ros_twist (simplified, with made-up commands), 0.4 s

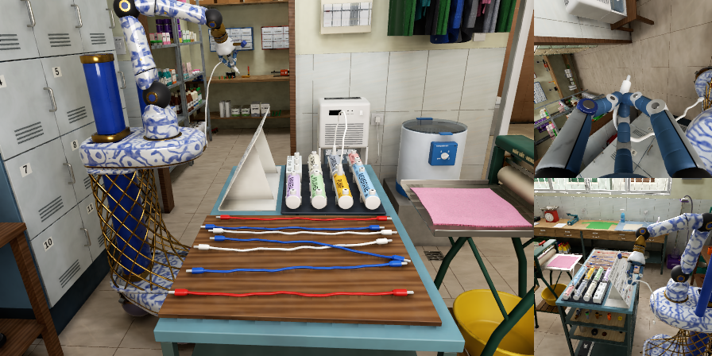R 334 259 1218, 14 65 -75, -60 -54 -59, 0, tips 0 -8 148, 5 3 146, -8 7 148. Base. Camera 642 -1463 1345, -9 92 -37, 100 8 -4

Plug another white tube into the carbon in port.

twist: {linear: {x: 0.000, y: 0.000, z: 0.000}, angular: {x: 0.00, y: 0.00, z: 0.00}}
gripper: {position: 0.000}
thumb: {thumb_x: 0.000, thumb_y: 0.000, thumb_z: 0.000}
index: {index_x: 0.000, index_y: 0.000, index_z: 0.000}
middle: {middle_x: 0.000, middle_y: 0.000, middle_z: 0.000}
cmd_vel: {linear: {x: 0.000, y: 0.068}, angular: {z: 0.008}}
